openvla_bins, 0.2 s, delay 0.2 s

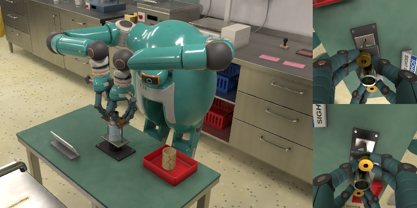R -186 26 1255, 8 91 41, 48 -39 78, 18, tips 0 -18 146, 12 16 147, -12 18 147. L -128 52 1207, -9 83 55, -86 22 -47, 18, tips 0 18 145, 12 -17 146, -12 -17 147. Base. Camera 763, 3 -89 -46

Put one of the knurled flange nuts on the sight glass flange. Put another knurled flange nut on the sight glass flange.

129 128 128 127 146 138 53 128 125 128 128 132 128 128 131 128 128 128 128 128 145 137 46 128 130 128 128 126 128 128 125 128 128 128 128
